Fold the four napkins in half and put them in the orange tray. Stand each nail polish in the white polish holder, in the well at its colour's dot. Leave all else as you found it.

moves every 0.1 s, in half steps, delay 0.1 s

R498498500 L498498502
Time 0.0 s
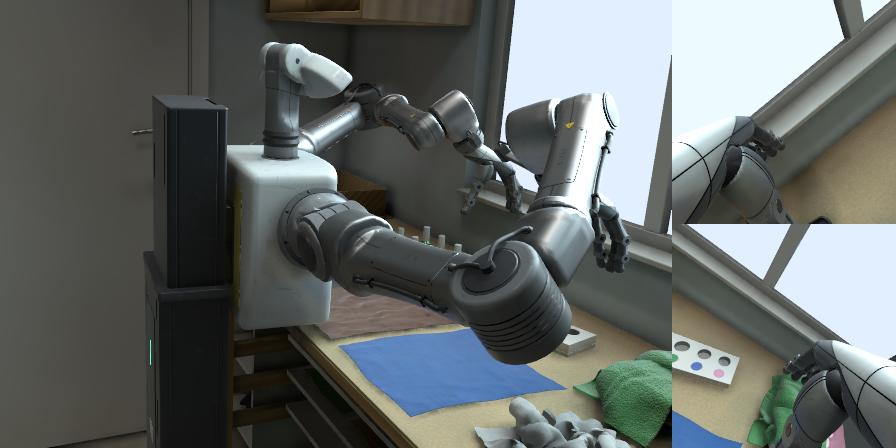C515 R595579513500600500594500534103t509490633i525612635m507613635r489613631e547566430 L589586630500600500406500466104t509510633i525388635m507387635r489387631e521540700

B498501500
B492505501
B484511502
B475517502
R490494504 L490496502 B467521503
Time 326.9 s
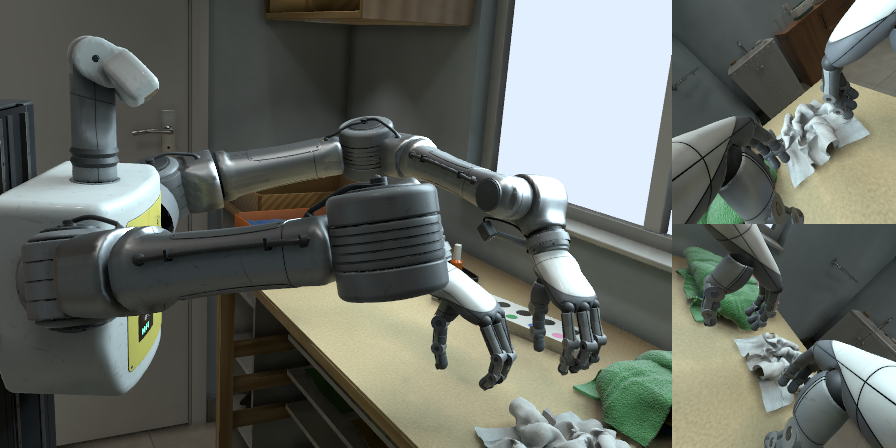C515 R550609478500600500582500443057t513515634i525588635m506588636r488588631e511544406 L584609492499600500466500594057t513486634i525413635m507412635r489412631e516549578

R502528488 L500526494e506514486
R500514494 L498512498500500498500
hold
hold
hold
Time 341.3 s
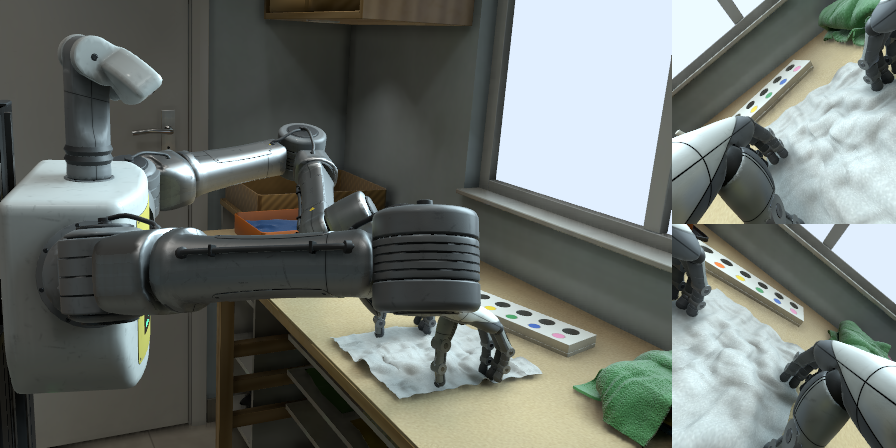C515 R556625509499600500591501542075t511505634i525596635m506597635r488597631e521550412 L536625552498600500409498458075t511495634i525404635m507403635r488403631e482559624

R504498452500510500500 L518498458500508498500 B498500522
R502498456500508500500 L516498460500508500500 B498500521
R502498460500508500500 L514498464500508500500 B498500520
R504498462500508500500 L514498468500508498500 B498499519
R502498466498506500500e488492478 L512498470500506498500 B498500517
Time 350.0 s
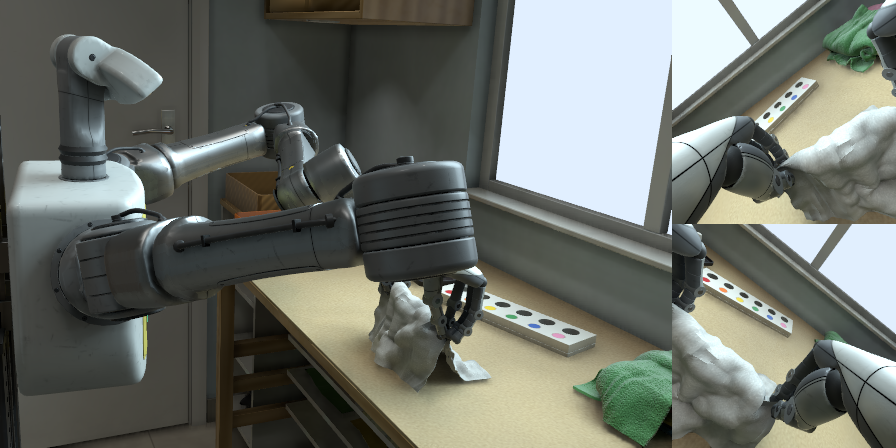C515 R547605505500600500591500542000t518545634i526557637m506552633r489551631e516538406 L527604548499600500409499458000t519446632i524430634m506439636r489438631e473547622

R498460500t502520492e490476504 L498460502t501488494
R498460500t502520492 L498460502t501488494
R498458502t502520492 L498460500t501488494
R498458502t502520492 L498460500t501488494
R498458502t502520492 L498460500t501488494
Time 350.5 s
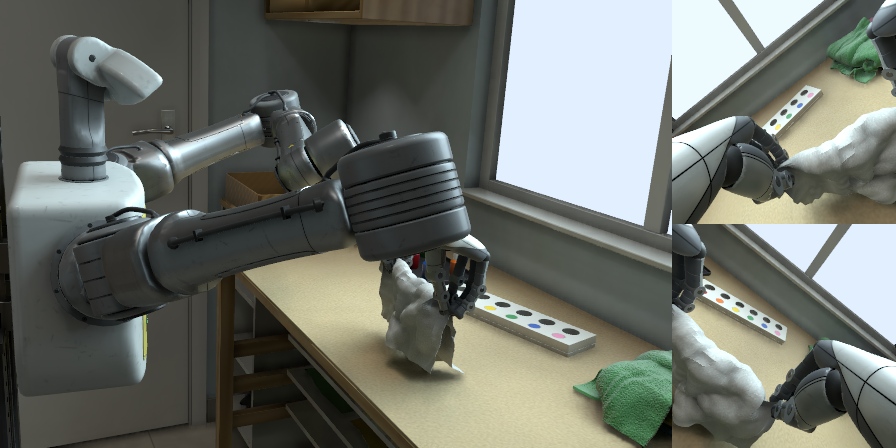C515 R547594505499600500591500542000t518545634i526557637m506552633r489551631e513532405 L527593548499600500409499458000t519446632i524430634m506440636r489438631e470540621

R498458500t502520492 L498460502t501488495
R496460500t502520492 L496462502t501488495
R496464500t502520492 L496466500t501488495
R498472502t502520492 L496474500t501488494
R498478502t502520492 L498480500t501488494
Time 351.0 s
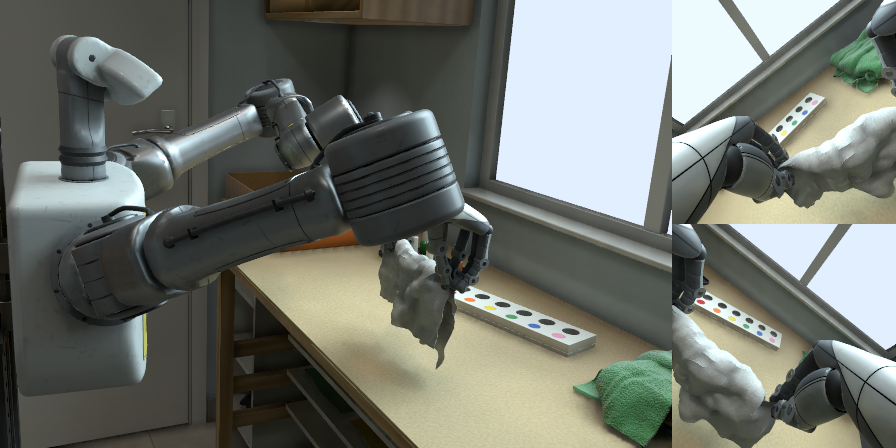C515 R546584505500600500591500542000t518545634i526557637m506552633r489551631e511528405 L527584548499600500409499458000t519446632i524430634m506439636r489438631e469535620

R498486500t502520492 L498486502t501488494
R498492500t502520492 L498492502t501488494
Rt502520492 Lt501488494
Rt502520492 Lt501488494
Rt502520492 Lt501488494
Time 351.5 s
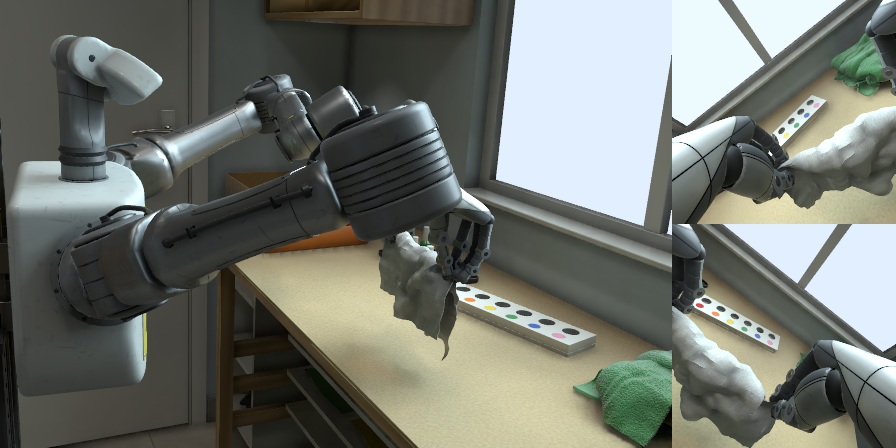C515 R547582505500600500591500542000t518545634i526557637m506552633r489551631e510527405 L527582548499600500409499458000t519446632i524430634m506440636r489438631e468534620

Rt502520492 Lt501488495
Rt502520492 Lt501488495
R496498502t502520492 L496500502t501488495
R496498504t502520492 Lt501488494
Rt502520492 Lt501488494
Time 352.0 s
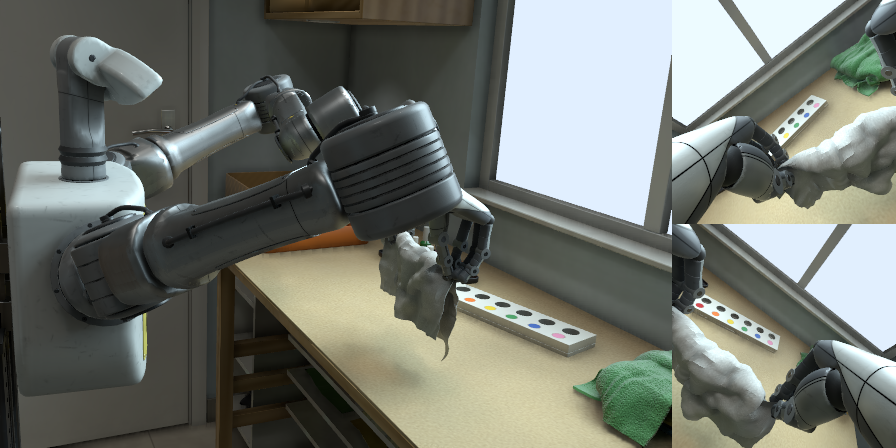C515 R546582505499600500591500542000t518545634i526557637m506552633r489551631e511527405 L527582548499600500409499458000t519446632i524430634m506439636r489438631e468534621

Rt502520492 L498498502t501488494
Rt502520492 Lt501488494
Rt502520492 Lt501488494
Rt502520492 Lt501488494
Rt502520492 Lt501488494
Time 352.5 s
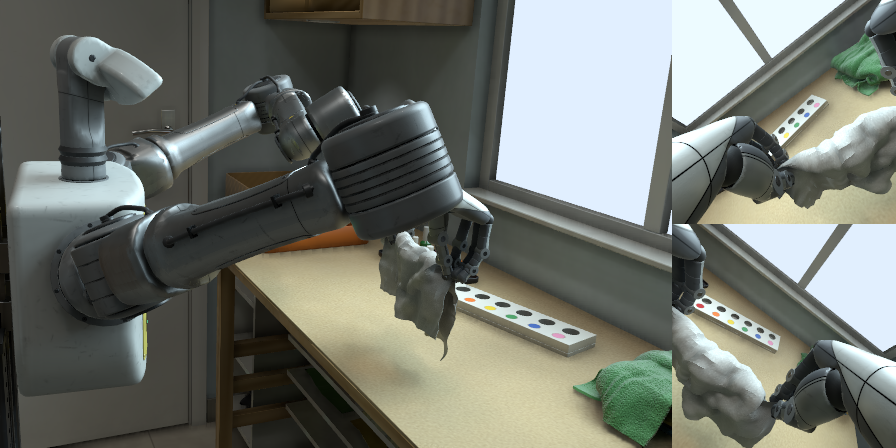C515 R546582506499600500591500542000t518545634i526557637m506552633r489551631e511527405 L527582549499600500409499458000t519446632i524430634m506440636r489438631e468534621

Rt502520492 Lt501488495
R500496500500498500500t502520492 L496496498500498498500t501488495
R504494500500494500500t502520492 L492494496500494498500t501488495
R510490500500488500500t502520492 L490490492500488500500t501488494
R514488500500484498500t502520492 L488488490500484500500t501488494
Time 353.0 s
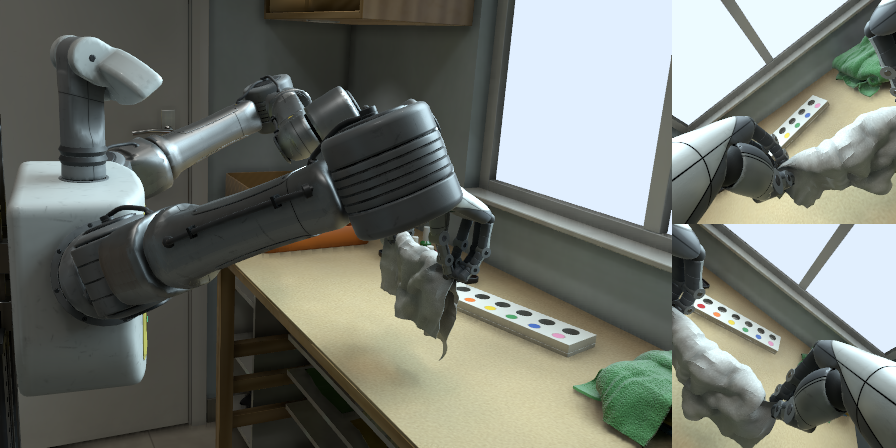C515 R547581506499600500589501545000t518545634i526557637m506552633r489551631e510528405 L526581548500600500411500455000t519446632i524430634m506439636r489438631e469533619

R518486500500482498500t502520492 L488486486500482500500t501488494e508476472
R520484502500480500500t502520492e498498498 L486484484500480500500t501488494e504460466
R520482504500478500500t502520492 L486484482500478500500t501488494e498448460
R520482506500478500500t502520492 L486482482500478500500t501488494e494442458
R518482506500478500500t502520492 L488482482500478500500t501488495e494446456
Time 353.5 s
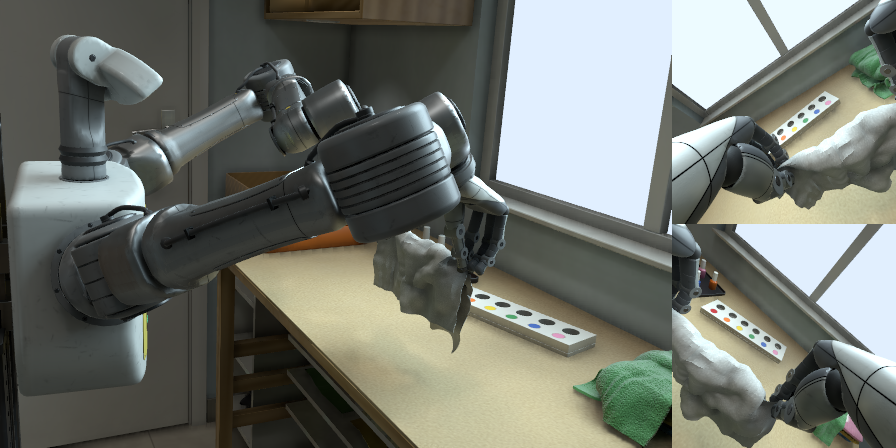C515 R553578506500600500580501560000t518545634i526557637m506552633r489551631e510528404 L524578544500600500420500440000t519446632i524430634m506440636r489438631e469522611

R518480506502478500500t502520492 L488480482500478500500t501488495e498454456
R518482506502478498500t502520492 L488482480500478500500t501488495e496458454
R520484506500478498500t502520492 L488484480500478500500t501488494e494456450
R518488508500478500500t502520492 L490488478500478500500t501488494e498464452
R516492508500478500500t502520492 L490492480500478500500t501488494e500466450
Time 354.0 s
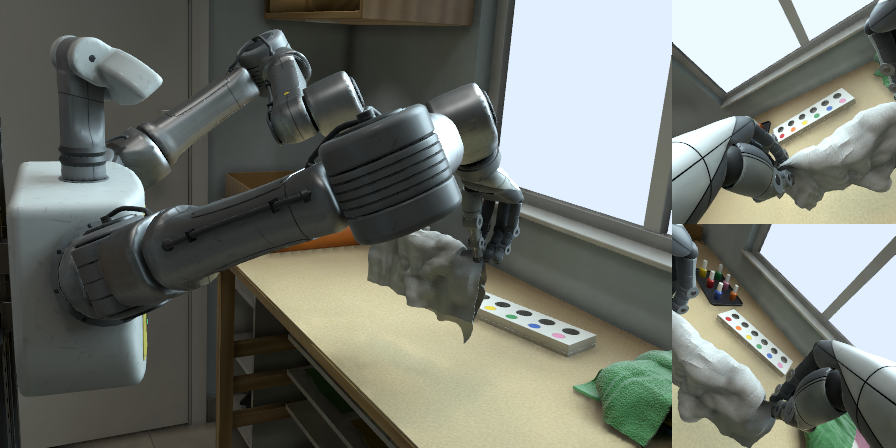C515 R558574507500600500567500575000t518546634i526557637m506552633r489551631e511528405 L521574539500600500434500425000t519445632i524430634m506440636r489438631e467510599

R516498510500478500500t502520492 L490498478500478500500t501488494e496466448
R516498510500478498500t502520492 L492498478500478500500t501488495e498472448
R514498512500478498500t502520492 L492498478500478500500t501488495
R514498510500478500500t502520492 L492498478500478500500t501488495e504482450
R514498512500478500500t502520492 L492498476500478500500t501488494e496474444
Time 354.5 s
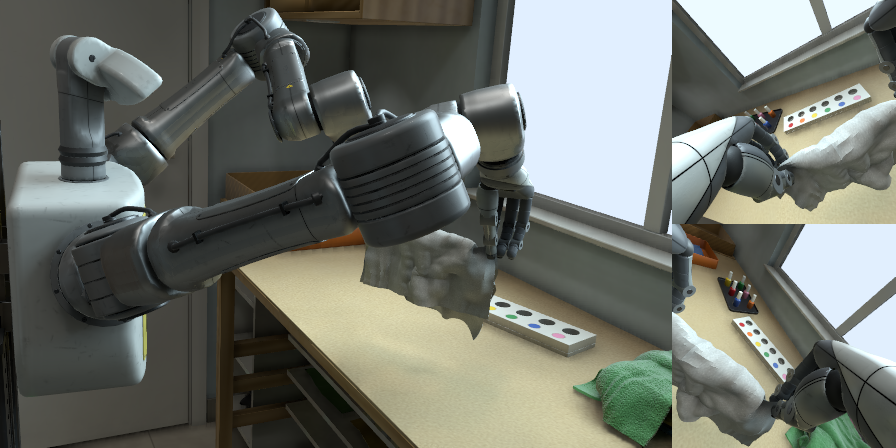C515 R563574509500600500552500585000t518546634i526557637m506553633r489551631e513529407 L520574533500600500448500415000t519445632i524430634m506440636r489438631e466504589

R512496512500478500500t502520492 L494498476500478500500t501488494e498478444
R510498512500478500500t502520492 L494498474500478500500t501488494e498482442
R510498512500478500500t502520492 L496498476500478500500t501488495e494482440
R508498512500480500500t502520492 L498498478500480500500t501488495e496488448
R506498510500484500500t502520492 L498496482500484500500t501488495e502496460
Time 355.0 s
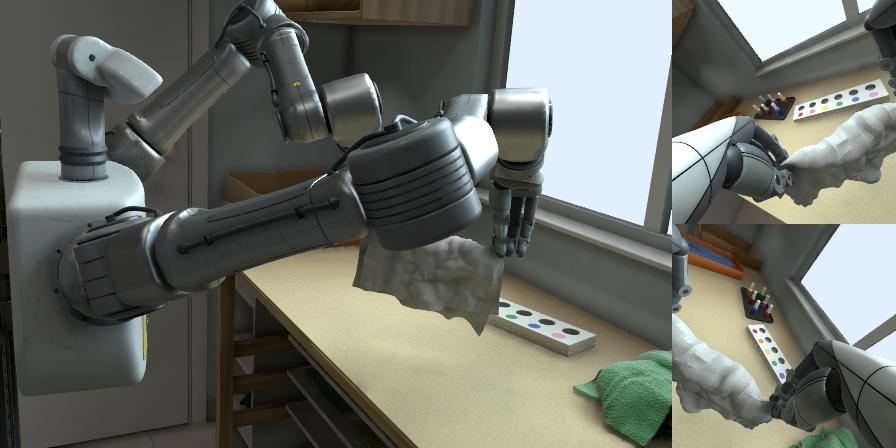C515 R566574512500600500534500594000t518546634i526557637m506553633r489551631e517531412 L519574527500600500466500406000t520445632i524430634m506440636r489438631e465498575

R504498510500488500500t502520492 L496498486500488500500t501488494i499505499e502498470
R502498508500492500500t502520492 L496498492500492500500t501488494e500496474
R500498504500494498500t502520492 L496498496500496500500t501488494e500498482
Rt502520492 Lt501488494
R496498502500500500500t502520492 Lt501488494
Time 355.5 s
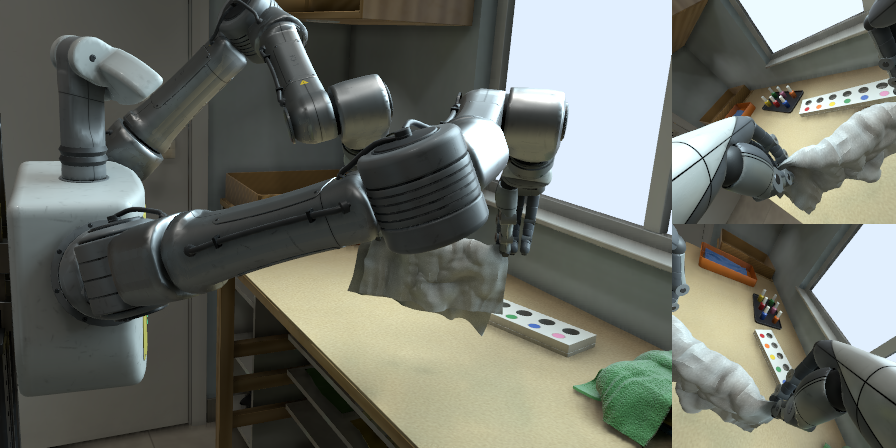C515 R568574514500600500524500597000t518546634i526557637m506553633r489551631e519533415 L519574523500600500476500403000t520445632i524429634m506440636r489438631e464496567

Rt502520492 L498498502t501488495
Rt502520492 Lt501488495
R498496500t502520492 Lt501488495
Rt502520492 Lt501488494m500510496
Rt502520492 Lt501488494
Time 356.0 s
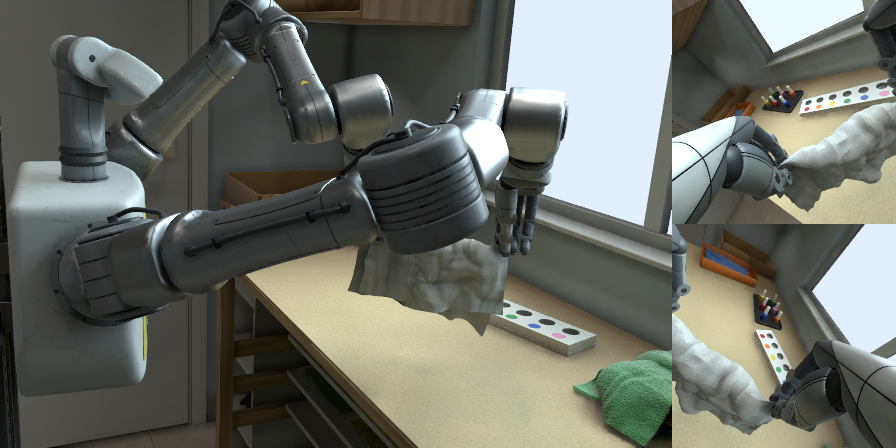C515 R568574514500600500524500597000t518546634i526557637m506553633r489551631e519533415 L519574523500600500476500403000t520444632i524429634m506439636r489438631e464496567

Rt502520492 Lt501488494r500501500
Rt502520492m500498500 Lt501488494
Rt502520492 Lt501488494
Rt502520491m500498499 Lt501488494
Rt502520492 Lt501488494
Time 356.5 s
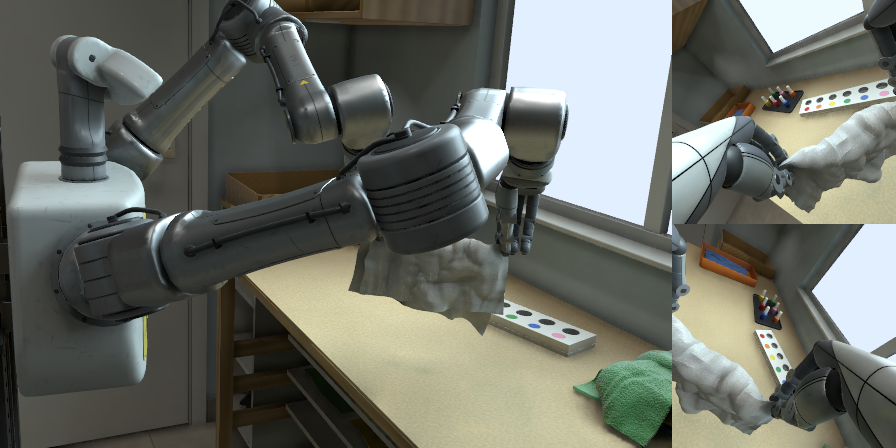C515 R568574514500600500524500597000t518546634i526557637m507552633r489551631e519533415 L519574523500600500476500403000t519445632i524430634m506440636r489439631e464496567

Rt502520492 Lt501488494
Rt502520491 Lt501488494 B502504506
Rt502520491 Lt501487494 B506512519
Rt502520491 Lt501487494 B510523536
Rt502520492 Lt501487494 B514533550
Rt502520492i496484494 Lt501487494 B517541562
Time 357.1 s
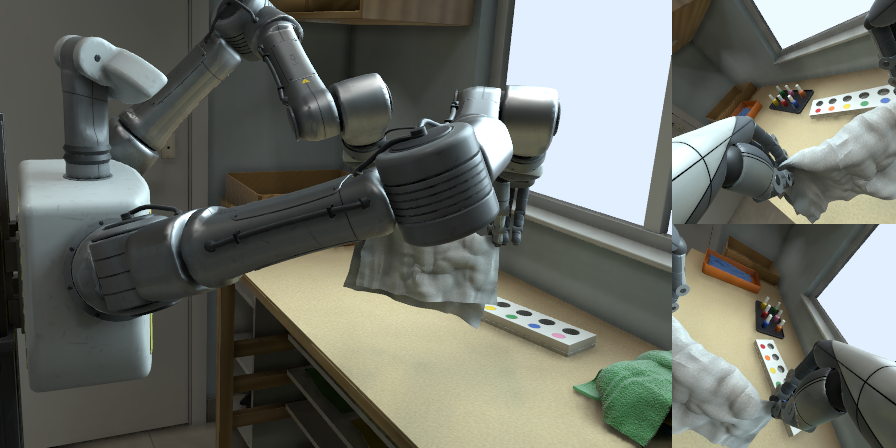C515 R567574531500600500517500598000t518546634i526557637m507552633r489551631e524533426 L518574538499600500483500402000t519445632i524430634m506440636r489439631e460496576

Rt502520492 Lt501487494 B519546570
Rt502520492 Lt501487494 B520548574
Rt502520492 Lt501488494 B520548573
Rt502520492 Lt501488494 B519546570
R496498498t502520492 Lt501488494 B516540562
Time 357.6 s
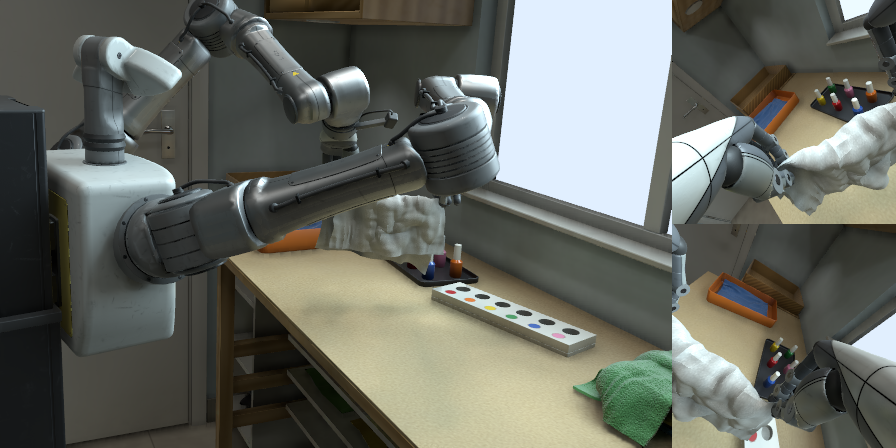C515 R552574605500600499490501599000t518546634i528556636m507553633r489551631e539533495 L502574598500600499510500400000t519445632i524430634m506440636r489439631e435496620

Rt502520492 Lt501488494 B514532551
Rt502520492 Lt501488495 B510523536
Rt502520492m499497499 Lt501488495 B506512519
Rt502520492 Lt501488495 B505507512
Rt502520492 Lt501488494 B514510520
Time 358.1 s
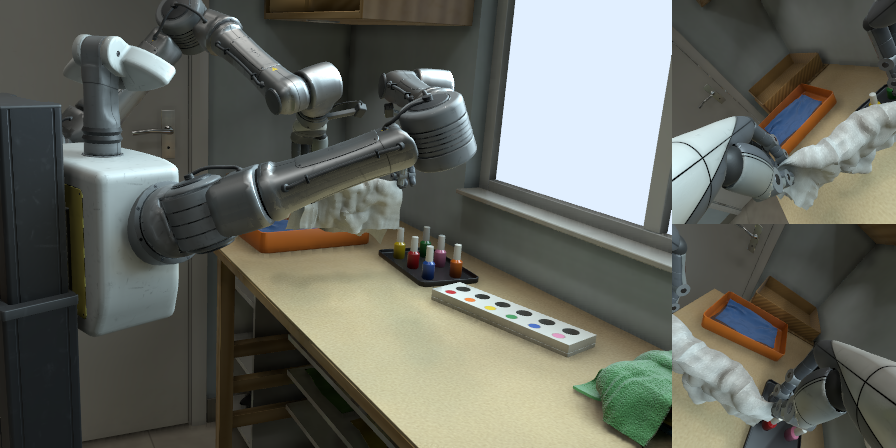C515 R539573634500600499478501598000t518547634i528556636m506552633r489551631e539533523 L491574621500600499521499402000t519445632i524430634m506440636r489439631e422496635

Rt502520492m500498499 Lt501488494 B527519538
Rt502520492 Lt501488494 B538527553
Rt502520492 Lt501488494 B543531560
Rt502520492 Lt501488494 B542531559
Rt502520492 Lt501488494 B534526549
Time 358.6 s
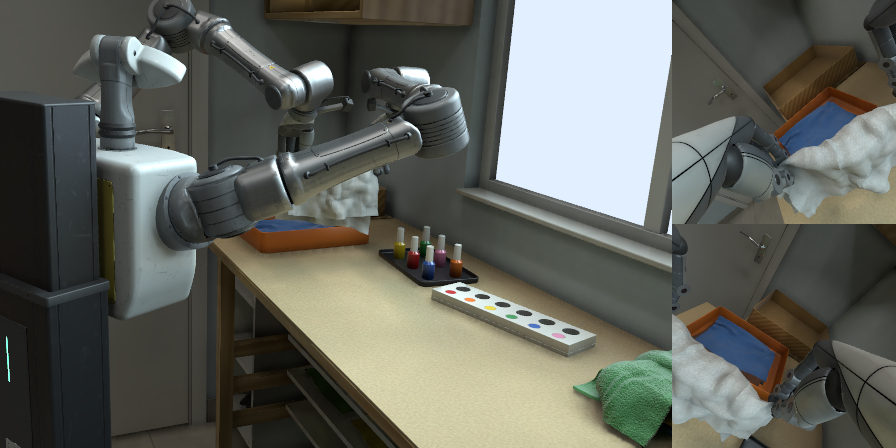C515 R523575682500600499461501592000t518547634i528556636m506552633r489551631e543533572 L479574661500600499538499408000t520445632i524430634m506441636r489439631e407496661

Rt502520492 Lt501488494 B522516532
Rt502520492 Lt501488495 B509506514
Rt502520492 Lt501488495
Rt502520492m500497499 Lt501488495
Rt502520492i494484494 Lt501488494
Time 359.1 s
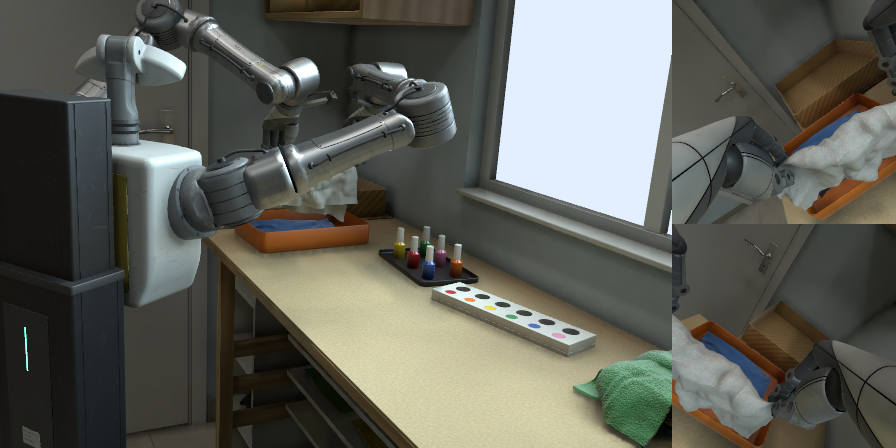C515 R516573694500600500456500590000t518547634i528556636m506552633r489551631e542532587 L473573670500600500544500410000t520445632i524430634m506440636r489439631e402496668

Rt502520492 Lt501488494
Rt502520492 Lt501488494
Rt502520492 Lt501488494
Rt502520492 Lt501488494
Rt502520492 Lt501488494
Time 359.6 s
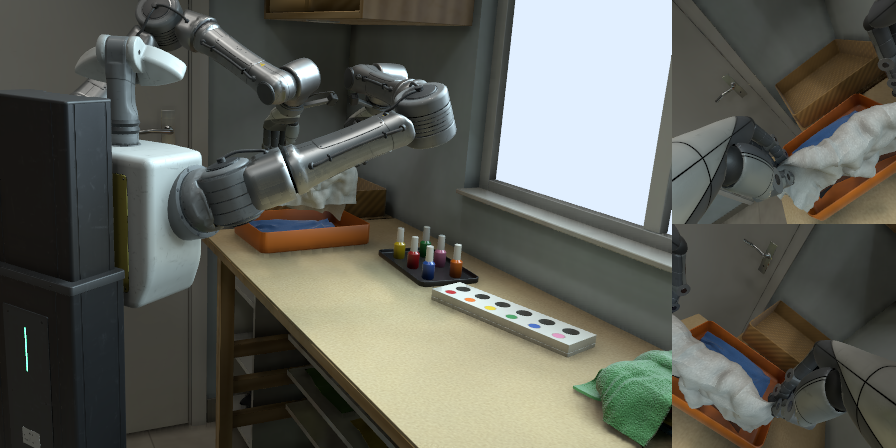C515 R516574695500600500456500590000t518547634i528556636m506552634r489551631e542533587 L473574670500600500544500410000t520445632i524430634m506441636r489439631e402496668

Rt502520492 Lt501488494
Rt502520492 Lt501488494
Rt502520492 Lt501488494
Rt502520492 Lt501488495
Rt502520492 Lt501488495
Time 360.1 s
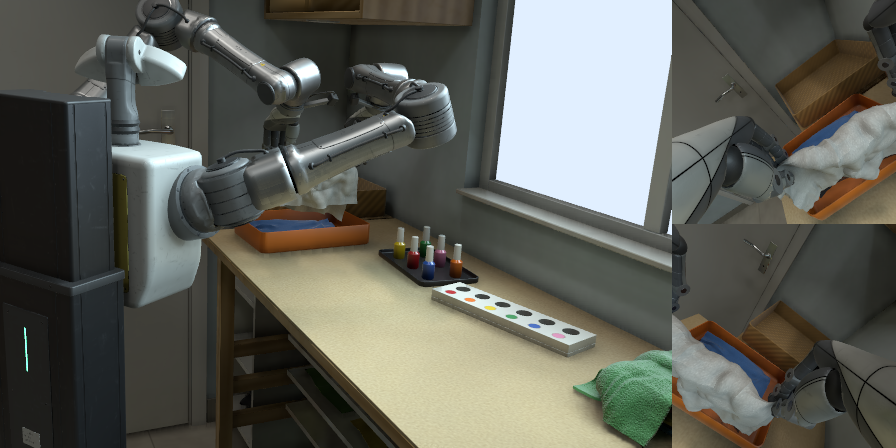C515 R517574695500600500456500590000t518547634i528556636m506552634r489551631e542533587 L473574671500600500544500410000t520445632i524430634m506441636r489439631e402496668

Rt502520492 Lt501488495
Rt502520492 Lt501488494
Rt502520492 Lt501488494
Rt502520492 Lt501488494
Rt502520491 Lt501488494
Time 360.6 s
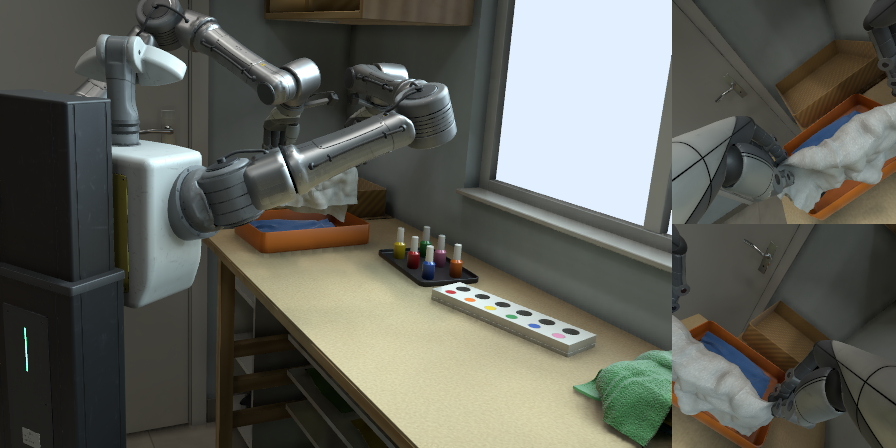C515 R517574695500600500456500590000t518547634i528557636m506552634r489551631e542533587 L473574671500600500544500410000t520445632i524430634m506441636r489439631e402496668

Rt502520491 Lt501488494
Rt502520491 Lt501488494
Rt502520492 Lt501488494
Rt502520492 Lt501488494
Rt502520492 Lt501488494
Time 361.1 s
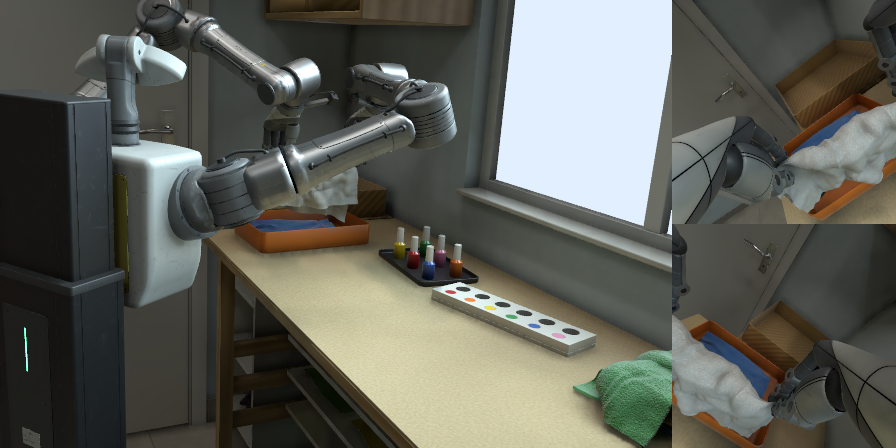C515 R517574695500600500456500590000t518547634i528556636m506552634r489551631e542533587 L473574670500600500544500410000t520445632i524430634m506441636r489439631e402496668

R496500500t502520492 L498504500t501488495
R496504500t502520492 L498510500t501488495
R498508502t502520492 L498518502t501488495
R498510502t502520492 L498522502t501488494
R496512504t502520492 L498526502t501488494
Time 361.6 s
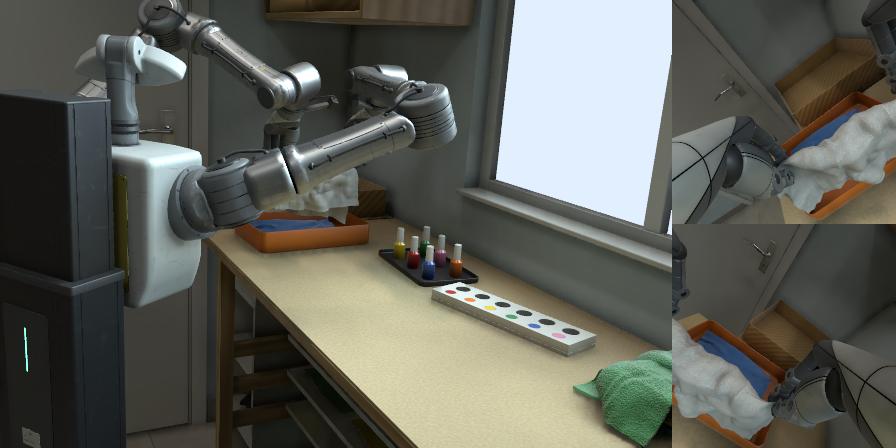C515 R517575695500600500456500590000t518547634i528556636m506552634r489551631e543533587 L473577671500600500544500410000t520445632i524430634m506440636r489439631e403498669

R496514504t502520492 L498528504t501488494
R496514502t502520492 L496530504t501488494
R496514502t502520492 L496530502t501488494
R496514502t502520492 L498530502t501488494
R496516502t502520492 L500530502t501488494
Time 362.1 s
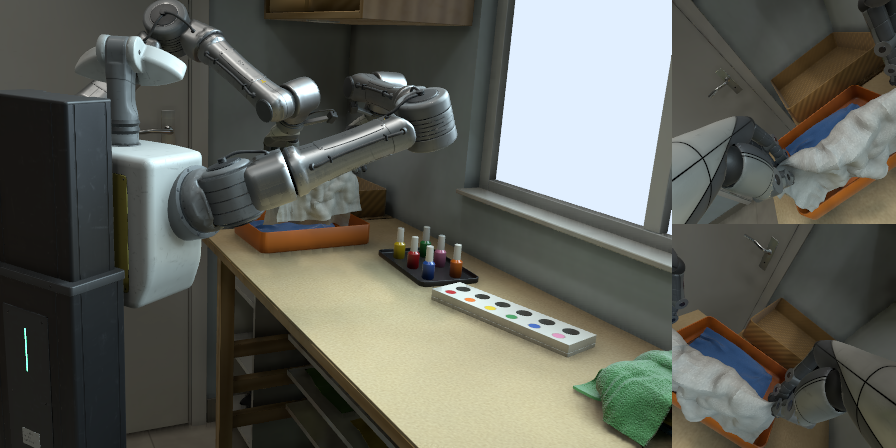C515 R516579696500600500456500590000t518548634i528557636m506552634r489551631e543535588 L473585672500600500544500410000t520445632i524430634m506441636r489439631e406501671

R496518500t502520491 L498530502t501488494
R496518500t502520491 L498530502t501488494
R498518500t502520491 L498532502t501488495
R496518502t502520492 L498532502t501488495
R496518502t502520492 L498530502t501488495
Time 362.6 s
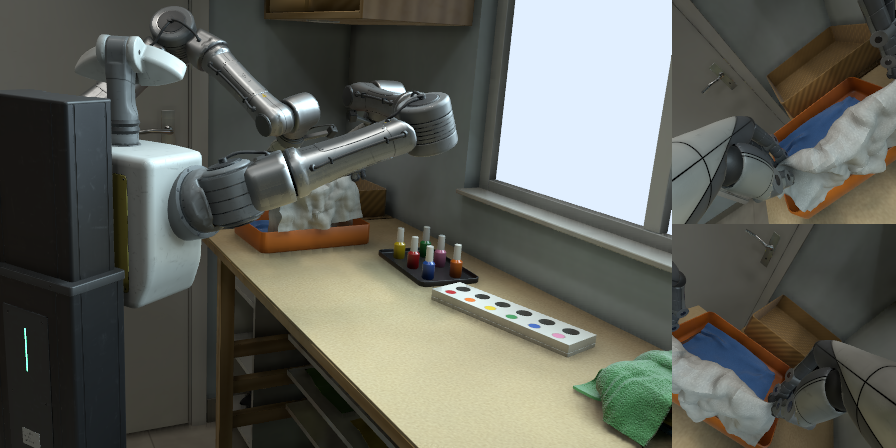C515 R516585696500600500456500590000t518547634i528556636m506552634r489551631e544537589 L474594673500600500544500410000t520445632i524430634m506441636r489439631e409504673

R496518502t502520492 L498528502t501488494
R496518504t502520492 L496526506t501488494
R494516508t502520492 L494522510t501488494
R490514516t502520492e496504518 L490520516t501488494
R486512522t502520492e492500528 L488516522t501488494
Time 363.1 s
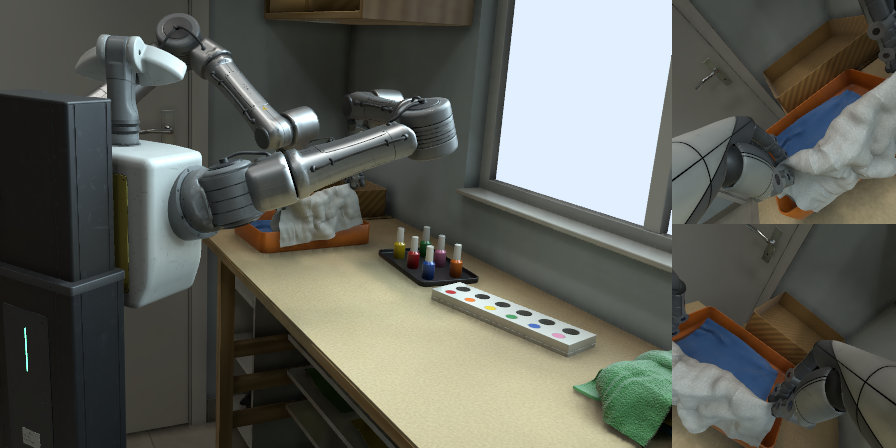C515 R516590699500600500456500590000t518547634i528556636m506552634r489551631e544539591 L473601675500600500544500410000t520445632i524430634m506441636r489439631e410508676

R482510526t502520492 L486512526t501488494
R484510526t502520492 L484510526t501488494
R486512524t502520492 L484508524t501488494
R488514522t502520491 L484506524500500498500t501488494
R490518518498502498500t502520491 L482504524498502498500t501488495
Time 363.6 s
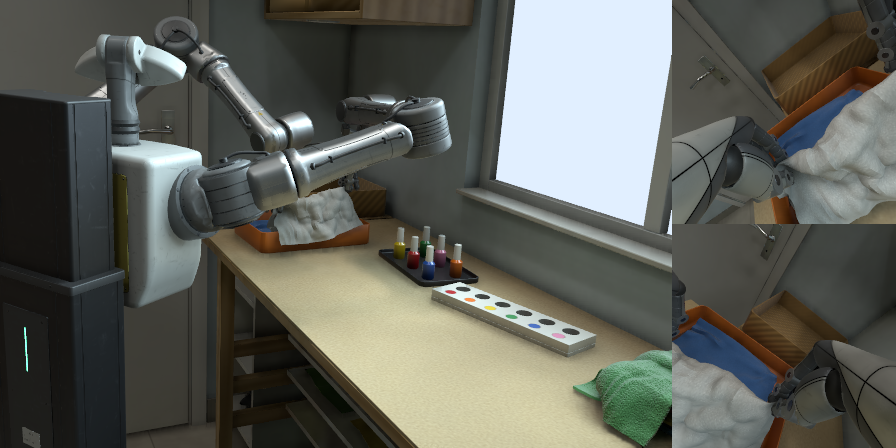C515 R512593705500600499456501590000t518548634i528557636m506552634r489551631e542540597 L470604682500600499544499410000t520445632i524430634m506441636r489439631e407509680

R490522516496502496500t502520492 L482506524496502498500t501488495
R490524516496502496500t502520492 L482506524496502498500t501488495e480504520
R488522518496502498500t502520492 L484506524496502496500t501488494e480504520
R488518520496502498500t502520492 L486506524496502496500t501488494
R486516522496500498500t502520492 L484508524494500498500t501488494
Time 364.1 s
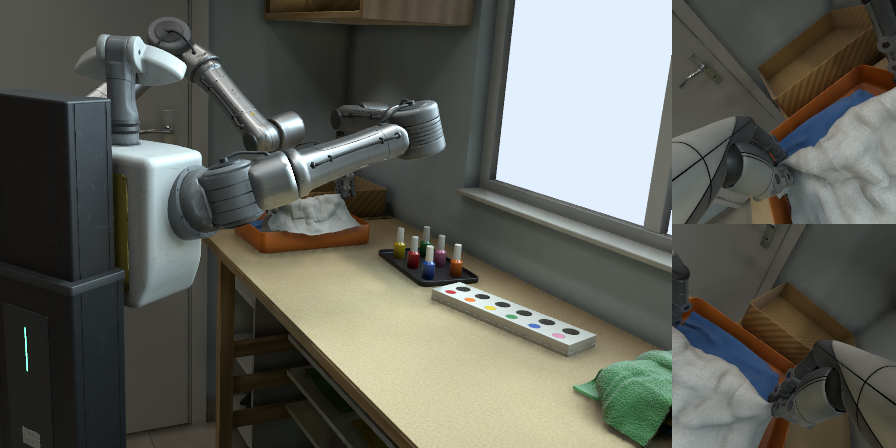C515 R511599709502600496458505590000t518547634i528556636m506552634r489551631e540541603 L467605687502600496542495409000t520445632i524430634m506440636r489439631e402509684

R486516524496500496500t502520492 L484508522494500498500t501488494
R486516524496500496500t502520492 L486508522496500498500t501488494
R484516522496500498500t502520492 L486508520496500498500t501488494
R486516522496500498500t502520492 L486508520496498498500t501488494
R486516522t502520491 L488510520t501488494
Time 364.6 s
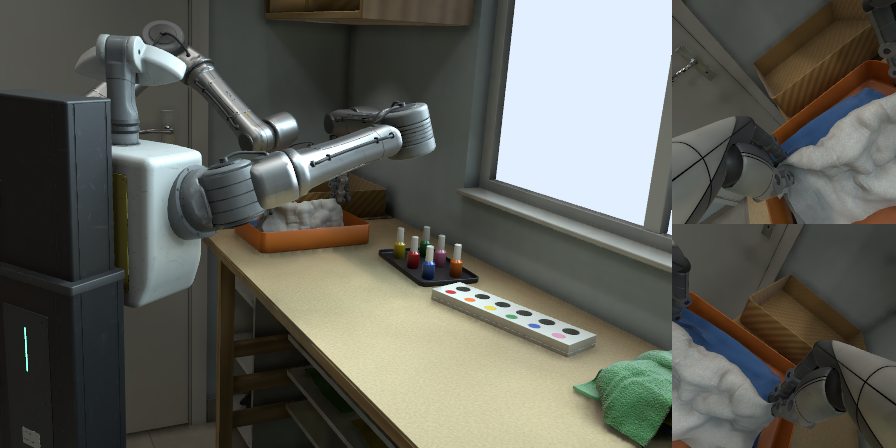C515 R508603715504600492458509590000t518548634i528557636m506552634r489551631e537543611 L464608693504600491542491410000t520445632i524430634m506441636r489439631e397511690

R486516520498500498500t502520491 L488510520498498498500t501488494
R488514518498500498500t502520491 L490508516t501488495
R490510514498498498500t502520492 L490506512498500498500t501488495
R492508510t502520492 L492504508498500498500t501488495
R494504506t502520492 L494502504t501488494
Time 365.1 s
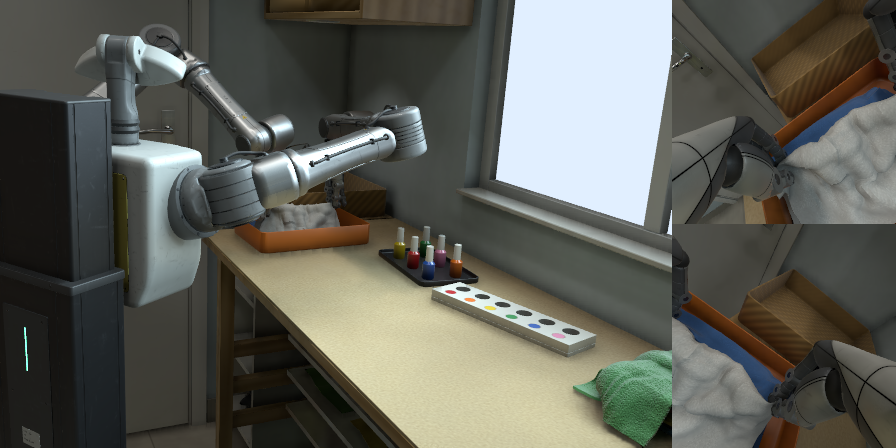C515 R505608720505599489457512590000t518547634i528556636m506552634r489551631e533546618 L461611697505599489543488410000t520444632i524429634m506440636r489439631e393514694

Rt502520492 Lt501488494
R498498500t502520492 Lt501488494
Rt502520492 Lt501488494
Rt502520492 L498498500t501488494
R498496498t502520492 Lt501488494
R498492498t502520492 L500496498t501488494
R498486498t502520491 L500494494t501488494
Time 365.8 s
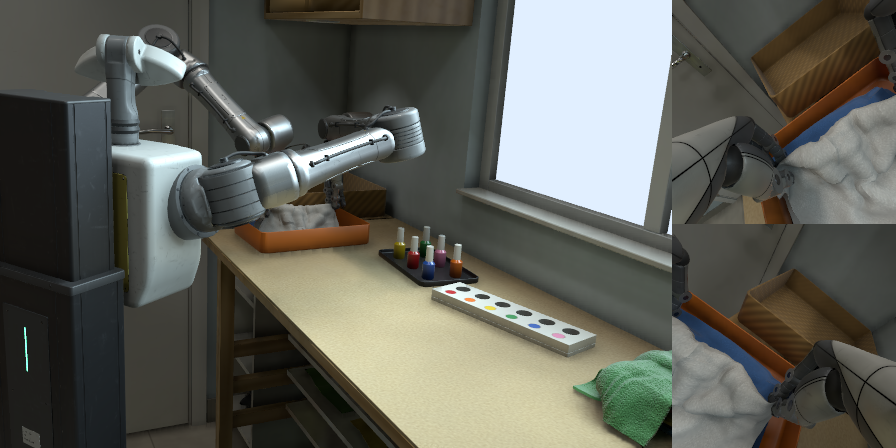C515 R505608721505599490457512590000t518548634i528557636m506552634r489551631e533546619 L461611698505599489543488410000t520445632i524430634m506441636r489439631e393514694

R498480496502500500500t502520491e498494500 L502490492502498502500t501488494
R498476494502498502500t502520492e498490496 L502490490504498502500t501488494
R500472492504498502500t502520492 L504488490504498502500t501488495
R500470492504498502500t502520492 L504488488504498502500t501488495
R500468492504498502500t502520492 L504488488504498502500t501488495
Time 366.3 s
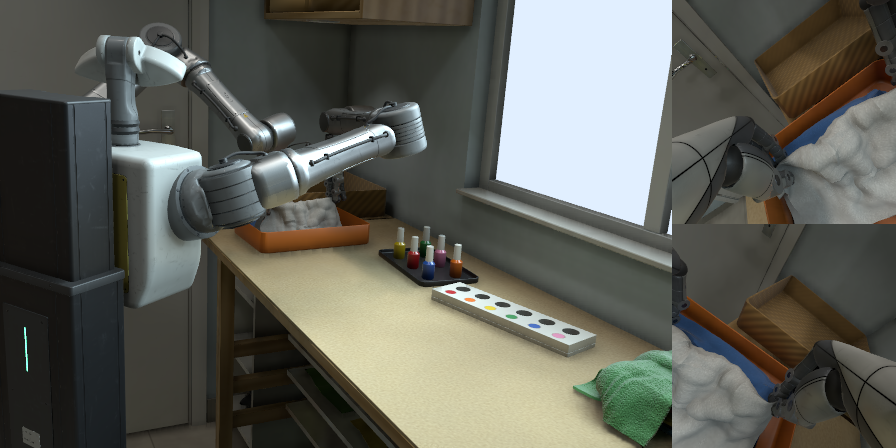C515 R505602720504600492456509589000t518548634i528557636m506552634r489551631e534543616 L463608696504600492544491411000t520445632i524430634m506441636r489439631e395512691

R500470490t502520492 L504488488504498502500t501488494
R500470490502498502500t502520492 L506488488t501488494
R500470490504498502500t502520492 L506488488504500502500t501488494
R500470490t502520491 L506490488t501488494
R500472490502500502500t502520491 L506490488504498502500t501488494
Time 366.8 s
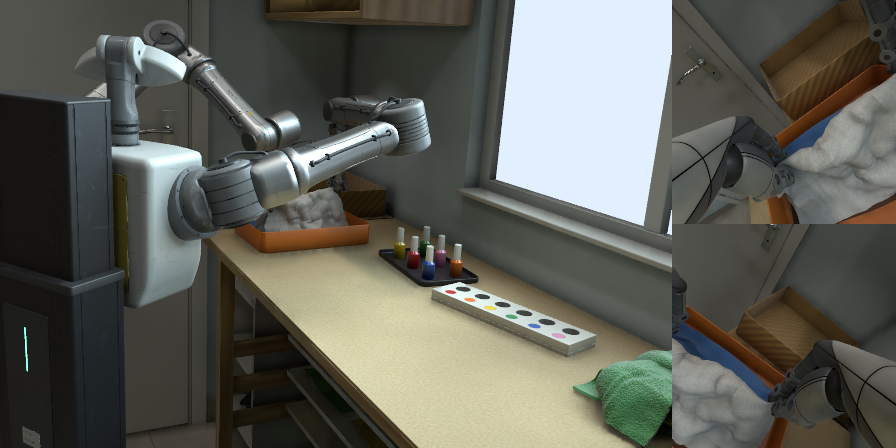C515 R506595718503600495454506589000t518548634i528557636m506552634r489551631e535541613 L464606693502600495545495411000t520445632i524430634m506441636r489439631e398511688

R498476490502500502500t502520491 L504490490t501488494
R500480490t502520492 L504492490t501488494
R500484492502500500500t502520492 L502494492t501488494
R498488496t502520492 L500496496502500500500t501488494
Rt502520492 Lt501488495
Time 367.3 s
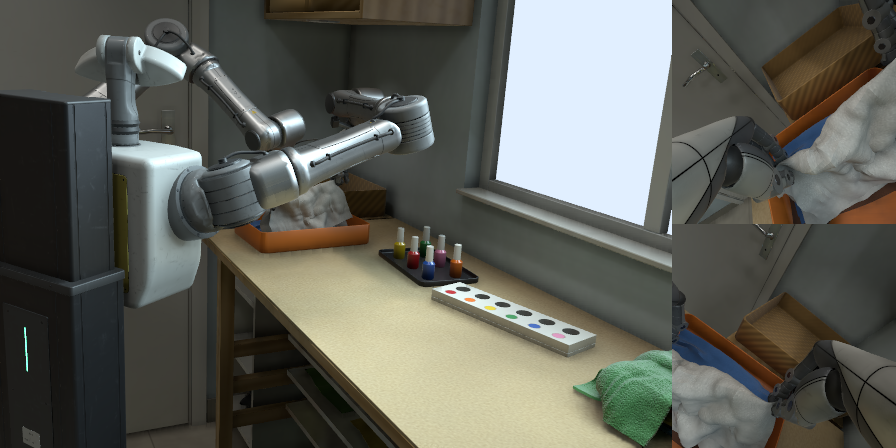C515 R506590716502600497454504589000t518547634i528556636m506552634r489551631e536540610 L466604691502600497546496411000t520445632i524430634m506441636r489439631e400510686

Rt502520492 L498498498t501488495
R496498498t502520492 Lt501488495
Rt502520492 Lt501488494
Rt502520492 Lt501488494
Rt502520492 Lt501488494
R498500500t502520491 Lt501488494
R500504498t502520491 Lt501488494
